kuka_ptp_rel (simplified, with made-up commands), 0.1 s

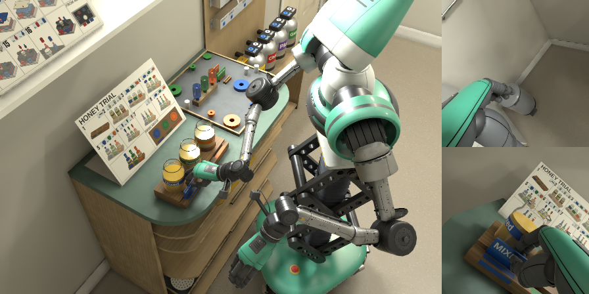R joints 53 -4 -86 72 -8 -96 103, 504 84 856, 35 -14 -93, 84 -40 37, 0, tips 19 56 116, 21 68 127, 5 69 126, -9 33 68, -20 34 62. L joints -24 40 34 133 29 -87 37, 350 455 970, -1 1 -100, -82 -57 0, 96, tips 15 12 123, 21 -106 124, 4 -106 125, -12 -107 122, -28 -104 102. Torso joints 318. Base. Camera 448 1001 2083, -3 -67 -74, -100 5 -1

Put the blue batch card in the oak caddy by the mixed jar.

R: PTP_REL {A1 -0.20, A2 0.36, A3 0.08, A4 0.17, A5 0.10, A6 0.55, A7 0.07}
R: GRIP(0.4)
R: SET_thumb({thumb_x 0.1, thumb_y 1.6, thumb_z 0.2})
